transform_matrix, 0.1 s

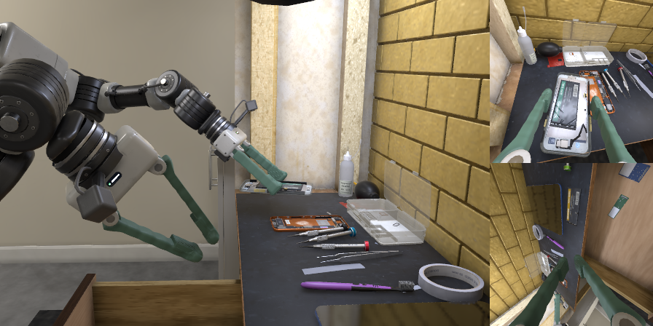R 617 -100 119, 65 29 -70, -68 -19 -71, 13. L 764 353 72, 74 -19 -64, -24 -97 0, 82. Camera 652 -605 333, 4 97 -22, 100 -4 0
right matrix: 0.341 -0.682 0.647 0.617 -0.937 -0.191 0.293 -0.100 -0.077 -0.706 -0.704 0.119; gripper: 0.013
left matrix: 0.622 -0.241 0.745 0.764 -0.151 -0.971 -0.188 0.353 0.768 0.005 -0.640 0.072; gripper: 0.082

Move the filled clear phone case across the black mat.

left matrix: 0.639 -0.070 0.766 0.771 -0.048 -0.998 -0.051 0.388 0.768 -0.005 -0.641 0.065; gripper: 0.074
